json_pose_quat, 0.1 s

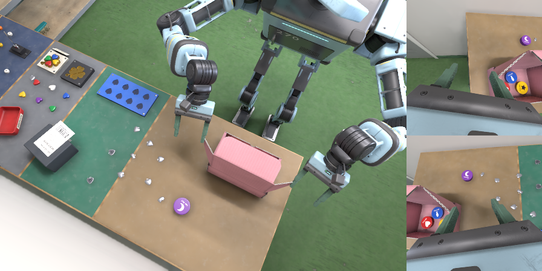R 680 -190 174, 60 13 -79, 23 -97 1, 75. L 685 201 173, 59 -15 -79, -26 -97 -1, 74. Base. Camera 994 -30 1003, -37 -13 -92, -44 89 5
{"right": {"position": [0.680, -0.190, 0.174], "rotation": [0.032, -0.939, -0.114, -0.322], "gripper": 0.075}, "left": {"position": [0.685, 0.201, 0.173], "rotation": [0.037, 0.939, -0.126, 0.319], "gripper": 0.074}, "base": [0.000, 0.000, 0.000]}

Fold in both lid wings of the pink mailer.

{"right": {"position": [0.665, -0.168, 0.173], "rotation": [0.039, -0.937, -0.132, -0.322], "gripper": 0.076}, "left": {"position": [0.670, 0.179, 0.173], "rotation": [0.045, 0.935, -0.144, 0.322], "gripper": 0.075}}
